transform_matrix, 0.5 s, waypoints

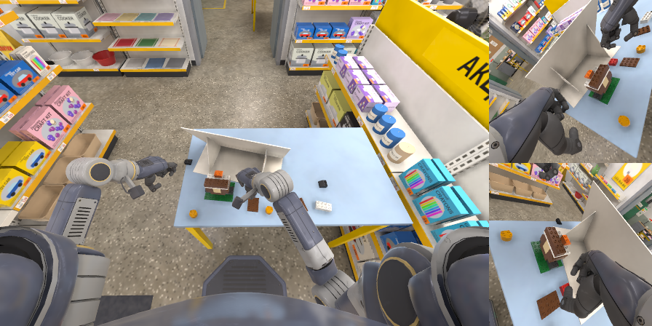R 395 -4 895, -1 1 -100, 84 55 0, 13, tips 17 27 106, 18 66 108, 6 43 74, -10 40 66, -22 39 59. L 402 280 953, 1 0 -100, -82 57 -1, 24, tips 17 -20 107, 17 -74 108, 6 -44 74, -9 -41 66, -21 -39 60. Base. Head 0 56. Camera 103 1 1512, 56 0 -83, 0 -100 0
right matrix: -0.549 0.836 -0.005 0.395 0.836 0.549 0.005 -0.004 0.007 -0.001 -1.000 0.895; gripper: 0.013; thumb: 0.017 0.027 0.106; index: 0.018 0.066 0.108; middle: 0.006 0.043 0.074; ring: -0.010 0.040 0.066; little: -0.022 0.039 0.059
left matrix: -0.573 -0.819 0.008 0.402 -0.819 0.573 0.002 0.280 -0.007 -0.006 -1.000 0.953; gripper: 0.024; thumb: 0.017 -0.020 0.107; index: 0.017 -0.074 0.108; middle: 0.006 -0.044 0.074; ring: -0.009 -0.041 0.066; little: -0.021 -0.039 0.060
base: 0.000 0.000 0.000
head: 0.001 0.977

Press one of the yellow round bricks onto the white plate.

right matrix: -0.878 0.480 0.000 0.366 0.480 0.878 -0.001 -0.092 0.000 -0.001 -1.000 0.839; index: 0.017 0.066 0.107; little: -0.021 0.039 0.059
left matrix: -0.573 -0.819 0.008 0.402 -0.819 0.573 0.003 0.281 -0.007 -0.005 -1.000 0.953; index: 0.016 -0.074 0.108; middle: 0.007 -0.044 0.074; ring: -0.010 -0.041 0.065; little: -0.021 -0.040 0.059
